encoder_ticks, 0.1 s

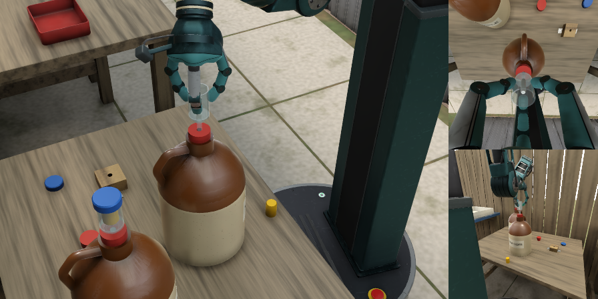R joints -18 3 122 32 -98 138, 375 155 374, 0 0 -100, -30 -95 0, 31, tips 0 -23 152, 20 12 151, -21 12 152. Torso joints 788. Base. Camera 554 992 1016, -19 -72 -67, -96 27 -1
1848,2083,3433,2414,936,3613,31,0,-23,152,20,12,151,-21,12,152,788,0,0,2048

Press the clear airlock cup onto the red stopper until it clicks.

1848,2082,3432,2414,938,3612,16,-1,-2,142,-4,-1,138,5,-8,134,788,0,0,2048
